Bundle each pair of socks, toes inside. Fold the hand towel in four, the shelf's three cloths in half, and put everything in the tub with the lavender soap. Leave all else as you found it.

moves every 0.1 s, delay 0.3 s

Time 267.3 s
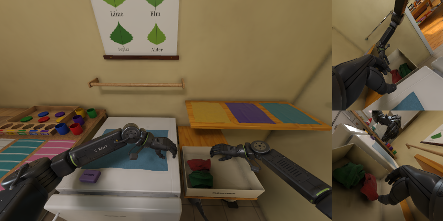C535 R571638339464592517412461528039t512514605i518565606m504566605r489566602l477567592e618593257 L504613324531595500405531500034t512484604i518437605m503437606r489437602l477435592e406588289 E500534

hold
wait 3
R500499499
hold
hold
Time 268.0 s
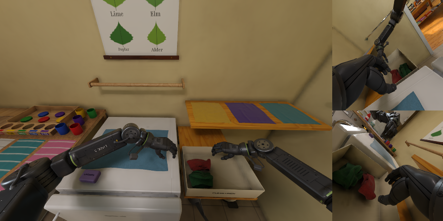C535 R572635339466593517412463530040t512513605i518565606m504566605r489566602l477567592e620589256 L504613324531595500405531500034t512484604i518437605m503437606r489437602l477435592e406588288 E500534

hold
R495493498498507498500i500501500r500501500l500501500
R490485497496513497500t501499500m500501500l500502500
R485480496495518496500
R482478496495520496500t500499500i500501500r500501500
R481480497495521496500t500499500
R481481497495521496500t500499500i500501500m500501500r500501500l500501500
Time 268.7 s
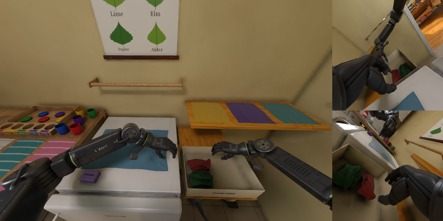C535 R571633338470594517414466539041t512513605i518566606m504566605r489567602l477568592e623585253 L504613324531595500405531500034t512484604i518437605m503437606r489437602l477435592e405588288 E500534

R480482498495520497500
R480484498495520497500t500499500i500501500r500501500
R479486499495520497500
R478487500495521497500
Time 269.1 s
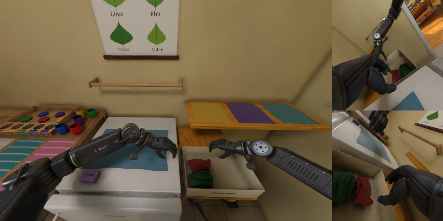C535 R566627338479596517423472558042t513512605i518567606m504567605r489567602l477569592e625579252 L504613324531595500405531500034t512484604i518437605m503437606r489437602l477435592e406588289 E500534

R477488501495521497500
R477488502495522497500t500499500i500501500m500501500r500501500l500501500
R477489502495522497500
R476490502495522497500e482517527
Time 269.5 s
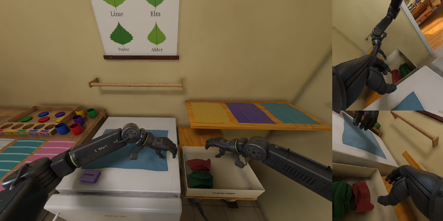C535 R559622337487598515440480577044t513511605i518567606m504568605r489568602l477570592e624579256 L504613324531595500405531500034t512484604i518437605m503437606r489437602l477435592e406588289 E500534

R475491503495521497500
R476493503495520497500
R482495502497514497500
hold
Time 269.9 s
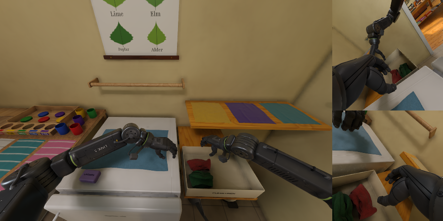C535 R551619338494599511460487591045t513510605i518568606m504568605r489569602l477571592e619585264 L504613324531595500405531500034t512484604i518437605m503437606r489437602l477435592e406588289 E500534

hold
hold
hold
hold
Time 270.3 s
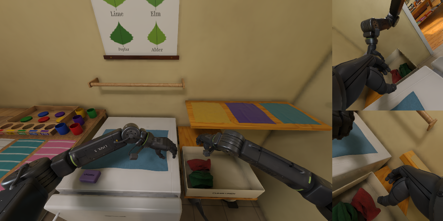C535 R546618339498600508474491596045t513510605i518568606m504568605r489569602l477571592e614588269 L504613324531595500405531500034t512484604i518437605m503437606r489437602l477435592e406588288 E500534

B499508501
B498522501
R497499499500500500500 L496499499500500499500 B496539500
R493497498 B495551499
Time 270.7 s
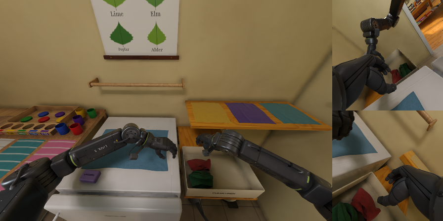C535 R546618339498600508474491596045t513510605i518568606m504568605r489569602l477571592e614588270 L504613324531595500405531500034t512484604i518437605m503437606r489437602l477435592e406588288 E500534

B494558500
L499499498 B494558500
B494554500
B495545499
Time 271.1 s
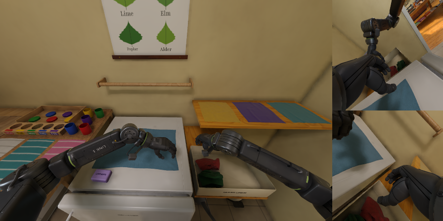C535 R545618338498600508474491596045t513510605i518568606m504568605r489569602l477571592e616588270 L503613323531595500405531500034t512484604i518437605m503437606r489437602l477435592e407588287 E500534

B497531500
B499515500
hold
hold
